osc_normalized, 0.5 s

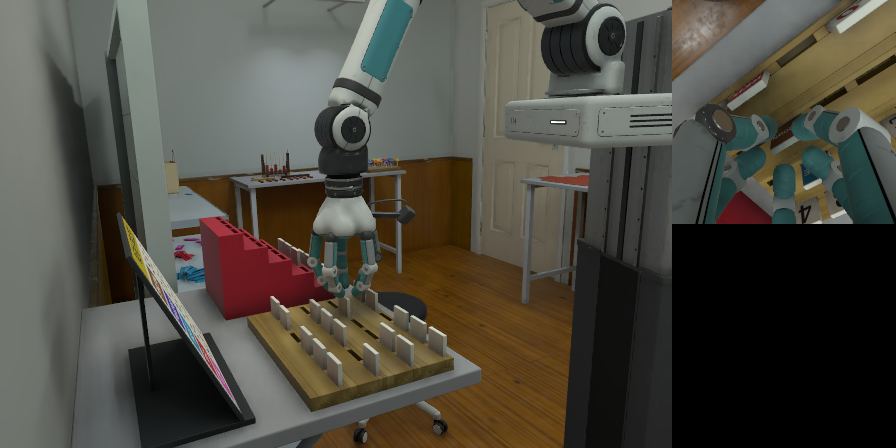R 539 191 50, 0 0 -100, 93 37 0, 29, tips 0 -22 146, 22 -7 147, 13 18 147, -13 19 147, -21 -7 147. Camera 596 968 324, -5 -98 -22, -100 6 -3

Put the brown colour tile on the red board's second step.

[0.000, 0.000, -0.106, 0.000, 0.000, 0.000, 0.65, 0.000, 0.007, 0.001, -0.018, -0.001, -0.006, -0.006, -0.005, 0.000, 0.000, 0.000, 0.000, 0.018, 0.005, -0.006]
